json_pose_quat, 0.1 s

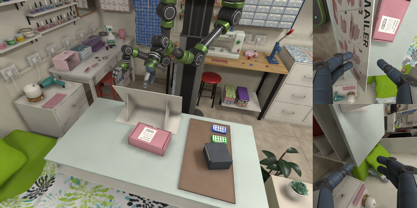R 431 -509 444, 83 -20 -52, 51 -13 85, 50, tips 0 -34 145, 12 33 146, -12 33 146. L 680 -178 613, 13 -18 -98, 99 -4 14, 50, tips 0 35 145, 12 -33 146, -12 -32 146. Base. Camera 1486 89 1156, -75 -20 -63, -27 96 2
{"right": {"position": [0.431, -0.509, 0.444], "rotation": [0.384, 0.688, 0.537, 0.301], "gripper": 0.050, "thumb": [0.000, -0.034, 0.145], "index": [0.012, 0.033, 0.146], "middle": [-0.012, 0.033, 0.146]}, "left": {"position": [0.680, -0.178, 0.613], "rotation": [0.109, 0.721, 0.684, -0.014], "gripper": 0.050, "thumb": [0.000, 0.035, 0.145], "index": [0.012, -0.033, 0.146], "middle": [-0.012, -0.032, 0.146]}, "base": [0.000, 0.000, 0.000]}

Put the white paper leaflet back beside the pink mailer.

{"right": {"middle": [-0.012, 0.034, 0.147]}, "left": {"position": [0.662, -0.176, 0.659], "rotation": [0.110, 0.721, 0.684, -0.014]}}
